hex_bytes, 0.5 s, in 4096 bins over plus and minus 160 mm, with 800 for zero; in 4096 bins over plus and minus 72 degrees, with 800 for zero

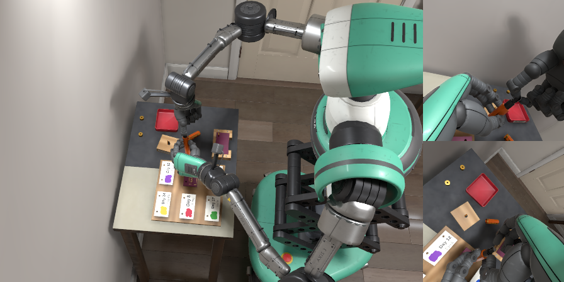R -38 1138 722, 12 87 -48, 2 48 87, 9, tips 18 30 107, 18 64 108, 6 44 74, -10 40 66, -22 39 59. L -38 1168 696, -5 46 88, 100 0 6, 10, tips 17 -32 126, 24 -58 126, 5 -56 125, -10 -43 57, -21 -39 54. Base. Camera 1988, 3 85 52, 100 -4 0

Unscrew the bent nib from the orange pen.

8077F77F18007E48A7FFF8008198018007B1802800800800800800800800800800800800800800800800FFF800800800800800800800800800800800800800800800800800800
